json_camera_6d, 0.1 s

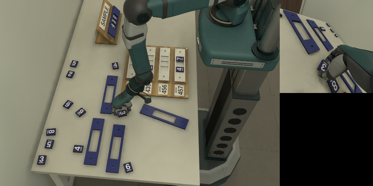R -85 91 1401, 1 60 80, -96 23 -16, 23, tips 15 19 124, 15 70 125, 7 43 71. Base. Camera 1989, 0 -58 -81
{"arm": {"position": [-0.085, 0.091, 1.401], "rotation": [0.279, 0.766, -0.579, -0.960, 0.227, -0.164], "gripper": 0.023, "thumb": [0.015, 0.019, 0.124], "index": [0.015, 0.070, 0.125], "middle": [0.007, 0.043, 0.071]}, "base": [0.000, 0.000, 0.000]}

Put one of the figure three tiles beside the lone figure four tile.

{"arm": {"position": [-0.085, 0.092, 1.402], "rotation": [0.411, 0.781, -0.471, -0.911, 0.331, -0.246], "gripper": 0.007, "thumb": [0.015, 0.027, 0.123], "index": [0.016, 0.063, 0.125], "middle": [0.007, 0.043, 0.068]}, "base": [0.000, 0.000, 0.000]}
